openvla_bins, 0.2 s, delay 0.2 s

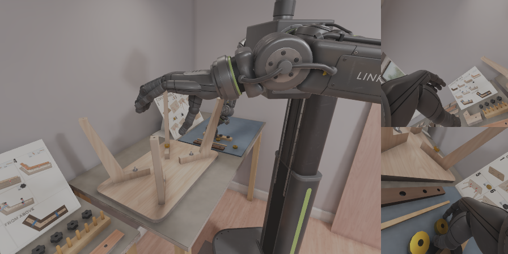R 132 67 1322, 1 92 39, -100 0 3, 25, tips 13 13 104, 13 66 105, 6 37 63, -8 34 56, -18 33 50. L -46 -18 364, -50 74 45, 83 55 1, 67, tips 12 1 105, 17 -79 106, 3 -79 105, -11 -79 102, -23 -80 90. Base. Camera 605, -1 -92 -39

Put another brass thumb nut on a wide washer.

128 128 128 128 128 128 51 128 129 128 128 126 128 128 128 128 128 128 128 128 128 128 128 128 128 128 128 128 211 128 128 128 128 128 128 128 128 128 128 128 128 128 128 128 128 128 128
